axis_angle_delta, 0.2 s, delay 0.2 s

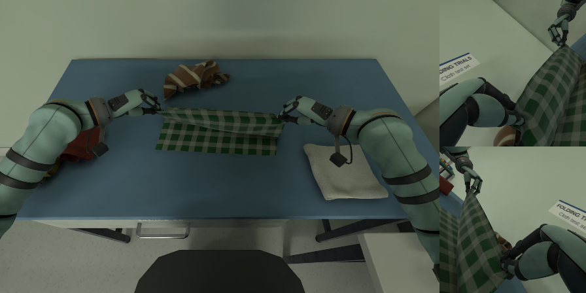R 494 -160 900, 38 47 -80, 50 62 60, 0, tips 15 39 103, 19 45 106, 4 32 102. L 515 162 901, 37 -49 -79, -46 64 -61, 0, tips 14 -38 105, 19 -44 106, 3 -38 105. Base. Head 0 48. Camera 165 0 1298, 52 0 -86, 0 -100 0

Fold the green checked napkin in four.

right position: -2.3 0.3 -2.7; rotation: -0.59 0.41 0.69 1.8; thumb: 0.2 2.6 -1.6; index: -0.4 -2.5 -1.3; middle: 0.0 -0.4 -0.3
left position: -2.2 0.3 -2.8; rotation: 0.45 0.39 -0.80 2.1; thumb: 0.4 -3.4 -1.9; index: -0.5 2.5 -1.3; middle: 0.2 1.1 -0.6
